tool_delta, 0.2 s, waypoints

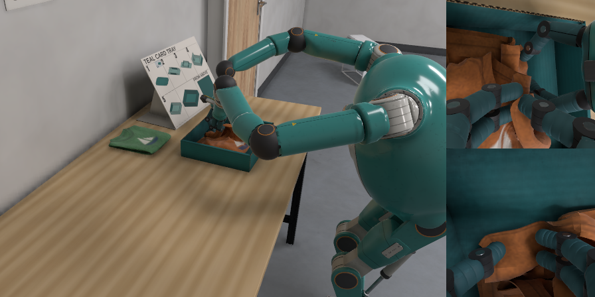R 9 717 1423, -7 98 -17, 93 0 -38, 28, tips 0 -23 146, 12 22 147, -12 23 147. L 14 655 1364, -3 83 56, 45 -49 74, 0, tips 0 5 141, 12 -6 144, -12 -8 144. Base. Camera 1548, 2 48 87, 100 -3 0

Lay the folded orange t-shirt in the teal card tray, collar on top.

R502500485501494500501t500500500i500500500m500501500 L500500500t500479487i500517491m500519490 B500500500
